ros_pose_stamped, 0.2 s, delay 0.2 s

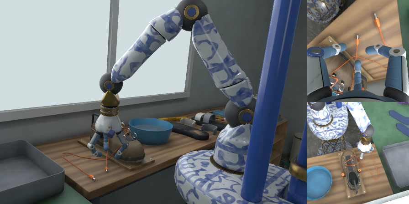R 412 246 57, 6 -4 -100, 88 48 4, 47, tips 0 -39 141, 25 14 133, -23 13 133. Base. Camera -271 763 431, 67 -72 -20, -71 -69 9
pose: {position: {x: 0.4123, y: 0.2455, z: 0.0568}, orientation: {x: 0.510, y: 0.859, z: -0.001, w: 0.035}}
gripper: {position: 0.0466}
thumb: {thumb_x: 0.0000, thumb_y: -0.0387, thumb_z: 0.1412}
index: {index_x: 0.0246, index_y: 0.0142, index_z: 0.1329}
middle: {middle_x: -0.0232, middle_y: 0.0133, middle_z: 0.1331}
base: {forward: 0.0000, left: 0.0000, turn_left: 0.000}

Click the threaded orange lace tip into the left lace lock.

pose: {position: {x: 0.4119, y: 0.2453, z: 0.0554}, orientation: {x: 0.510, y: 0.859, z: 0.000, w: 0.035}}
gripper: {position: 0.0266}
thumb: {thumb_x: 0.0000, thumb_y: -0.0244, thumb_z: 0.1329}
index: {index_x: 0.0169, index_y: 0.0097, index_z: 0.1324}
middle: {middle_x: -0.0161, middle_y: 0.0092, middle_z: 0.1328}
base: {forward: -0.0001, left: 0.0000, turn_left: 0.000}
